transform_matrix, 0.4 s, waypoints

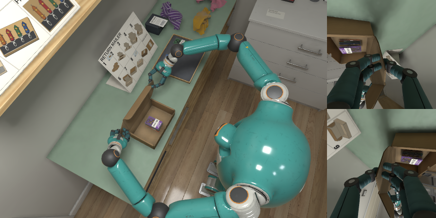R 610 -160 1034, 38 61 -69, -92 21 -32, 4, tips 0 -12 146, 12 11 147, -12 7 147. L 623 154 1033, 33 -65 -69, 94 19 28, 0, tips 0 8 145, 12 -9 146, -12 -5 146. Base. Camera 228 366 2032, 23 -37 -90, -90 -43 -5
right matrix: 0.045 -0.924 0.379 0.610 -0.760 0.214 0.613 -0.160 -0.648 -0.316 -0.693 1.034; gripper: 0.004; thumb: 0.000 -0.012 0.146; index: 0.012 0.011 0.147; middle: -0.012 0.007 0.147
left matrix: 0.045 0.941 0.334 0.623 0.738 0.194 -0.646 0.154 -0.673 0.276 -0.686 1.033; gripper: 0.000; thumb: 0.000 0.008 0.145; index: 0.012 -0.009 0.146; middle: -0.012 -0.005 0.146
base: 0.000 0.000 0.000

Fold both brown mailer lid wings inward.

right matrix: -0.172 -0.870 0.463 0.597 -0.698 0.439 0.566 -0.156 -0.695 -0.225 -0.682 1.034; gripper: 0.000; thumb: 0.000 0.013 0.133; index: 0.012 -0.007 0.139; middle: -0.012 -0.010 0.137
left matrix: -0.179 0.878 0.444 0.611 0.678 0.437 -0.591 0.150 -0.713 0.195 -0.673 1.033; thumb: 0.000 -0.013 0.133; index: 0.012 0.008 0.138; middle: -0.012 0.010 0.138
